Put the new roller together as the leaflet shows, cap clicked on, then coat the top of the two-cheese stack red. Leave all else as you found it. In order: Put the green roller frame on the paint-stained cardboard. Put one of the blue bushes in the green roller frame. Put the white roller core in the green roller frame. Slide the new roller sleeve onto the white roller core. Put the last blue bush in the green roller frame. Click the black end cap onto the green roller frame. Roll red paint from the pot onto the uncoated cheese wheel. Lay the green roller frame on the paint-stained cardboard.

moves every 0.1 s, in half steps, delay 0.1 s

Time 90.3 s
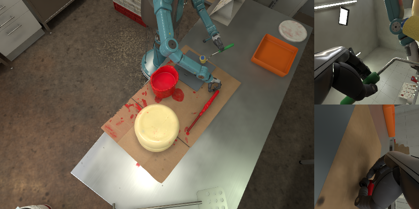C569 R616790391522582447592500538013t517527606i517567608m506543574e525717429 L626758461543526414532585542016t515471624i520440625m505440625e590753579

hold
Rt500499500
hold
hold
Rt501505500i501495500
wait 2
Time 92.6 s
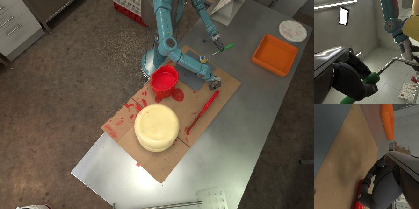C569 R612782393523585452588503547002t518533607i518558608m507543566e520712427 L626758461543526414532585542016t515471624i520440625m504440625e590753578

R452496523513458520500t500503498i501496498
R450498524514456522500t500504498m500501499
R450500524516456521500i501495498m500501498
R450500524516456521500t501505497i501495497
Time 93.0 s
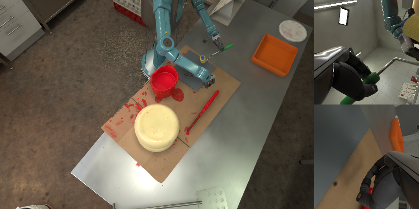C569 R602781398522592467569509572003t518533606i519558608m507545565e519712427 L626758461543526414532585542016t515471624i520440625m504440625e590753578

R451500525514458522500i501494497
R451500525514458522500m500500499
R452502523516458523500t500505497
R452502523516456523500
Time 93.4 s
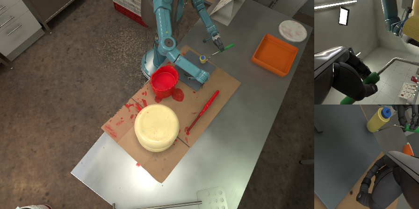C569 R592781404516597484542508590003t518533606i519558608m507545563e523712427 L626758461543526414532585542016t515471624i520440625m504440625e590753578

R450502524514456522500
R454502523513460520500 Lt500480494i501515494m500507497
R462504520510466520500e532500505
R473510514507476515500e526502505
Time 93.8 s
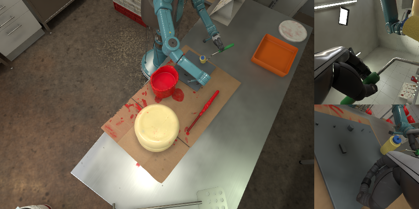C569 R581782409505600497513502599003t518533606i519558608m507545563e529713429 L626758461543526414532585542016t515471624i521441625m504440625e590753578

R485522507505486509500e523510510 Li499513494
R492530503t500503498i501496498e520514510
R498528501t500502499i500497499m500500501
R500518500m500499502
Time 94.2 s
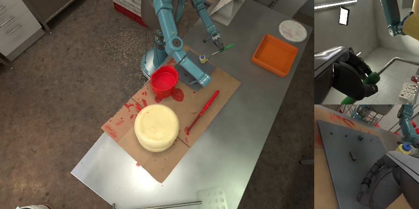C569 R578786411500600500504500600003t518533606i519558608m507545563e533715430 L626758461543526414531585542016t516472624i522441624m504440625e590753578

R500510500m500499503
hold
hold
hold
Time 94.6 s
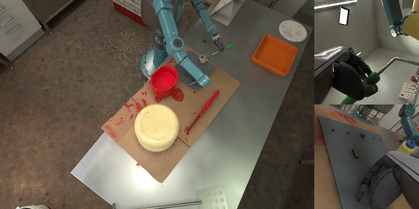C569 R578788411500600500504500600003t518533607i518558608m507544566e534716431 L626758461543526414531585542016t515472624i522441624m504440625e590753579

hold
R500502500
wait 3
Rt500501499i500499499 Lt501479493i498513496
Rt500500501i500499500
